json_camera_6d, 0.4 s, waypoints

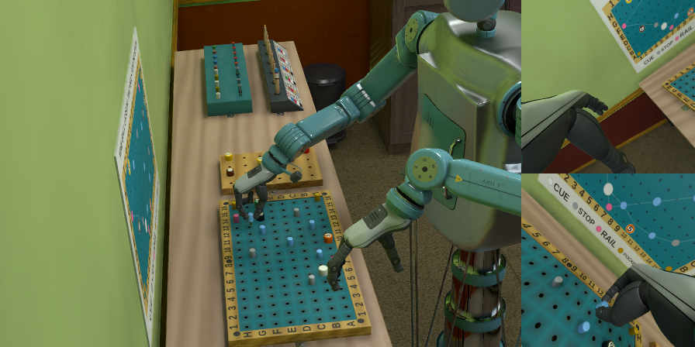R -27 102 2009, 0 86 50, -100 4 -7, 4, tips 15 32 124, 16 58 125, 6 45 64. L 182 172 1384, 7 86 51, 97 -18 18, 96, tips 15 12 123, 21 -106 124, 4 -106 125. Base. Camera 1189, -6 -86 -51
{"right": {"position": [-0.027, 0.102, 2.009], "rotation": [0.078, 0.502, -0.861, -0.997, 0.041, -0.066], "gripper": 0.004, "thumb": [0.015, 0.032, 0.124], "index": [0.016, 0.058, 0.125], "middle": [0.006, 0.045, 0.064]}, "left": {"position": [0.182, 0.172, 1.384], "rotation": [-0.251, -0.477, 0.842, 0.966, -0.182, 0.184], "gripper": 0.096, "thumb": [0.015, 0.012, 0.123], "index": [0.021, -0.106, 0.124], "middle": [0.004, -0.106, 0.125]}, "base": [0.000, 0.000, 0.000]}

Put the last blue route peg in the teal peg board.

{"right": {"position": [-0.016, 0.186, 1.867], "rotation": [0.079, 0.501, -0.862, -0.997, 0.041, -0.068], "gripper": 0.000, "thumb": [0.016, 0.039, 0.123], "index": [0.017, 0.052, 0.123], "middle": [0.006, 0.045, 0.064]}, "left": {"position": [0.182, 0.172, 1.384], "rotation": [-0.250, -0.478, 0.842, 0.966, -0.182, 0.184], "gripper": 0.096, "thumb": [0.015, 0.012, 0.123], "index": [0.021, -0.106, 0.124], "middle": [0.004, -0.106, 0.125]}, "base": [0.000, 0.000, 0.000]}
